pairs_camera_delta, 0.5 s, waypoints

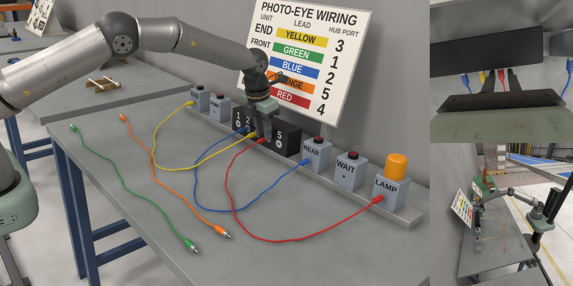R 143 -28 1183, 18 82 54, 55 37 -75, 27. Base. Camera 573, 0 -90 -44

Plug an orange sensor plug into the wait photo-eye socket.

position x=-24 y=-6 z=-66 rotation rx=+2.5 ry=+19.4 rz=+3.3 | base forward=+0 left=+0 turn_left=+0.0
